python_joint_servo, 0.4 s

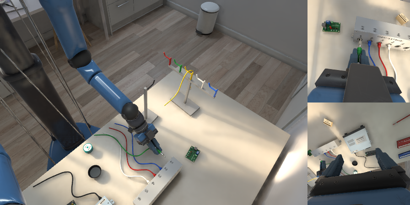R joints -8 40 77 3 -113 -164, 649 -122 1140, 7 5 -100, -11 -99 -6, 94. L joints 9 -5 79 3 -26 -4, 543 282 871, 74 9 -67, 12 -99 0, 12. Torso joints 845. Base. Camera 793 24 1733, -44 40 -81, 65 76 2
right.servo_j([-0.148, 0.691, 1.346, 0.045, -1.964, -2.865])
right.gripper.move(0.094)
left.servo_j([0.152, -0.081, 1.371, 0.046, -0.453, -0.066])
left.gripper.move(0.012)
torso.move(0.845)
base.move(0.000, 0.000, 0.000)

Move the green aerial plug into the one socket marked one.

right.servo_j([-0.148, 0.692, 1.344, 0.045, -1.962, -2.865])
left.servo_j([0.152, -0.058, 1.297, 0.051, -0.402, -0.071])
left.gripper.move(0.000)
